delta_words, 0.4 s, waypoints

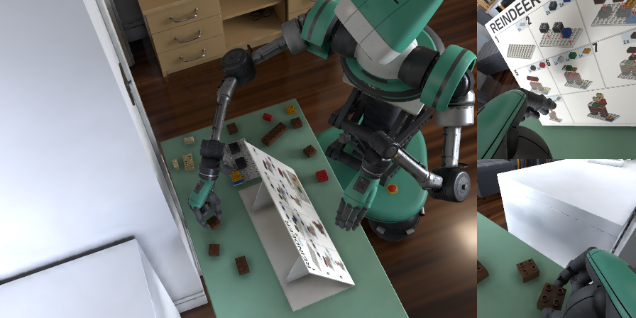R -201 1501 732, 31 86 -40, -79 0 -61, 12, tips 15 29 124, 15 69 125, 7 44 64, -10 41 57, -22 41 52. L 198 1396 706, 0 100 0, 59 0 80, 96, tips 15 12 123, 21 -106 124, 4 -106 125, -13 -107 122, -28 -104 102. Base. Camera 1546, -7 84 53, 100 8 0

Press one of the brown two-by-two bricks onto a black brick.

R right 11 up 23 away 58 ccw 16 close 12t504537482i508461482m500501499r499502499l500501498 L near 1 tipaway 0 B500500500
